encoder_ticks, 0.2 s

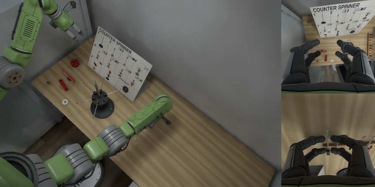R joints 17 33 15 35 147 106 -43, 584 -349 874, -7 2 -100, -99 13 7, 11, tips 18 -14 130, 18 14 130, -18 14 130, -18 -13 130. L joints 0 12 81 38 128 144 -160, 624 177 1236, 33 -9 -94, -26 -97 0, 44, tips 18 30 147, 18 -30 146, -18 -30 146, -18 30 146. Torso joints 835. Base. Camera 224 -389 1938, 40 17 -90, 54 -84 8
2239,2425,2223,2447,3715,3254,1558,11,18,-14,130,18,14,130,-18,14,130,-18,-13,130,2051,2190,2966,2476,3506,3691,232,44,18,30,147,18,-30,146,-18,-30,146,-18,30,146,835,0,0,2048

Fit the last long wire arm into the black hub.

2239,2428,2218,2445,3718,3248,1561,11,18,-14,130,18,14,130,-18,14,130,-18,-14,130,2051,2190,2965,2476,3506,3691,232,44,18,30,146,18,-30,146,-18,-30,147,-18,30,147,835,0,0,2048
